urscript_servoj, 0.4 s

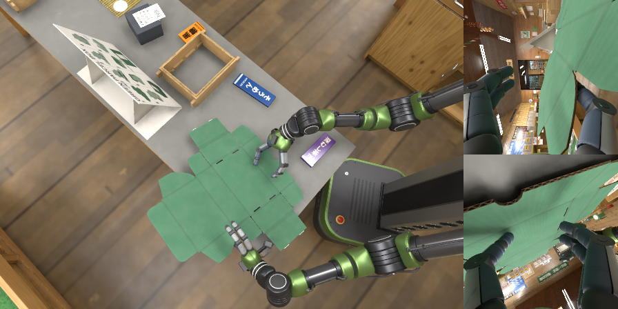R joints -20 22 77 11 -53 -106, 660 119 46, 13 84 -53, -82 40 42, 74, tips 0 -53 146, 12 38 146, -12 38 146. L joints 30 29 65 47 -73 -78, 744 371 114, 77 -63 1, 7 8 -99, 84, tips 0 51 146, 12 -51 147, -12 -51 147. Torso joints 566. Base. Camera 773 434 1167, 2 -29 -96, -97 -24 5
servoj([-0.3521, 0.3906, 1.3488, 0.1855, -0.9275, -1.8453]) # right
rq_move(106) # right
set_thumb([0.000, -0.053, 0.146]) # right
set_index([0.012, 0.038, 0.146]) # right
set_middle([-0.012, 0.038, 0.146]) # right
servoj([0.5321, 0.5094, 1.1318, 0.8175, -1.2761, -1.3676]) # left
rq_move(84) # left
set_thumb([0.000, 0.051, 0.146]) # left
set_index([0.012, -0.051, 0.147]) # left
set_middle([-0.012, -0.051, 0.147]) # left
set_torso([0.566])
set_base([0.000, 0.000, 0.0000])

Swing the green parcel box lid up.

servoj([-0.3712, 0.4863, 1.1476, 0.1861, -0.8237, -1.8466]) # right
rq_move(132) # right
set_thumb([0.000, -0.040, 0.146]) # right
servoj([0.5191, 0.4628, 1.0547, 0.8273, -1.0283, -1.6233]) # left
set_thumb([0.000, 0.051, 0.145]) # left
set_base([0.000, 0.000, 0.0002])
